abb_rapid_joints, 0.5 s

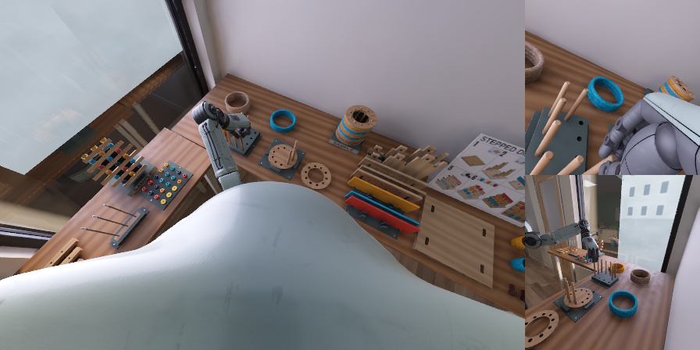R joints -28 25 88 -38 -101 67, 650 170 985, 1 -1 -100, 64 -77 2, 3, tips 19 44 149, 31 66 150, 8 67 150, -13 48 77. Torso joints 753. Base. Head 5 64. Camera 92 6 1712, 43 4 -90, 9 -100 0
MoveAbsJ [-28.3,25.1,87.6,-37.8,-100.8,67.1], vmax, fine, tool0;
g_MoveTo 3.3;
Set_thumb [19.5,44.3,148.5];
Set_index [30.6,66.2,150.2];
Set_middle [8.2,67.3,149.7];
Set_ring [-13.2,48.3,77.0];
Set_torso [753.3];
Set_base [0.0,0.0,0.0];
Set_head [5.4,64.1];

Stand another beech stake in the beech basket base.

MoveAbsJ [-20.3,23.0,95.3,-36.2,-101.0,57.8], vmax, fine, tool0;
g_MoveTo 0.7;
Set_thumb [19.4,46.1,148.0];
Set_index [31.0,64.6,149.5];
Set_middle [8.2,66.5,149.3];
Set_ring [-13.2,48.3,77.5];
